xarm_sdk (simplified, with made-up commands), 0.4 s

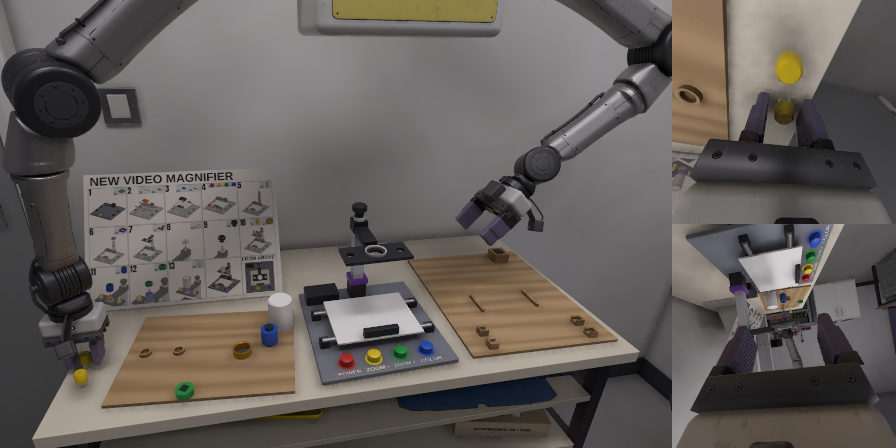R -35 -195 231, -4 71 -70, -100 -4 2, 76. L 5 592 26, 0 0 -100, 2 100 0, 37. Base. Camera -713 288 584, 88 -24 -41, -25 -97 1
right.set_servo_cartesian([-34.9, -195.5, 231.2, 178.2, 45.5, -89.2])
right.set_gripper_position(685)
left.set_servo_cartesian([5.5, 592.2, 26.3, -179.9, 0.0, 178.8])
left.set_gripper_position(331)
base.move(0.0, 0.0, 0.0)

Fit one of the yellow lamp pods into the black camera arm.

right.set_servo_cartesian([-34.8, -195.5, 231.2, 178.3, 45.4, -89.3])
left.set_servo_cartesian([5.6, 592.3, 26.4, -179.9, 0.0, 178.3])
left.set_gripper_position(150)
